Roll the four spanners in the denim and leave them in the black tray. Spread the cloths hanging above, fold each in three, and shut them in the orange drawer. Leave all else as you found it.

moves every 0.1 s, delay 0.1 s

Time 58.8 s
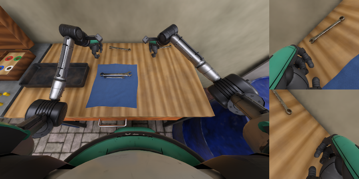C562 R531610379500600499480501598012t517528607i518566608m506543574r490540566l478539560e582570285 L444602371500600499483499401013t517473606i518434607m506457574r490459566l479460560e420586273 E500554

hold
R500500500 B500499500
B500491500
B501477500
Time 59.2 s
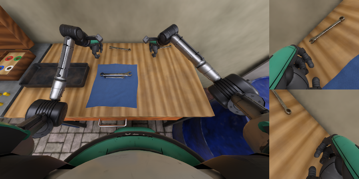C562 R532610380501600500480501598012t517528607i518566608m506543574r490540566l478539560e582570285 L445602371500600500483500401013t517473606i518434607m506457574r490459566l479460560e420586273 E500554

B502462500
B503453501
B502451501
B502457500
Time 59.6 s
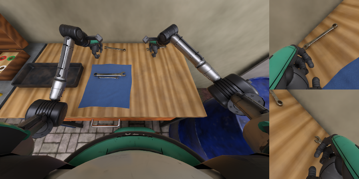C562 R532609380501600500480501598012t517528607i518566608m506543574r490540566l478539560e583570286 L445602371500600500483500401013t517473606i518434607m506457574r490459566l479460560e420586273 E500554

B501470500
L495500499 B501486500
B502498501
B504502502
